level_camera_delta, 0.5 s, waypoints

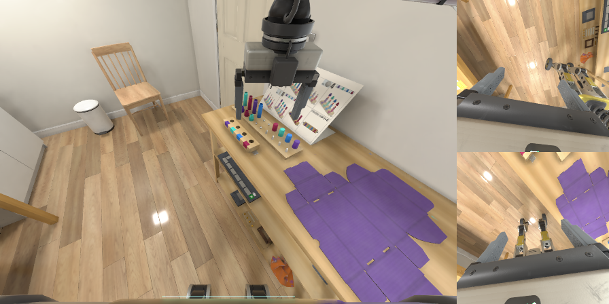R 83 187 277, 0 100 0, 100 0 0, 110. L -512 144 127, 0 100 0, 100 0 0, 110. Base. Head 0 49. Camera 1341, 0 75 66, 100 0 0

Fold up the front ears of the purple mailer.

R500500500 L500500500 B500500469
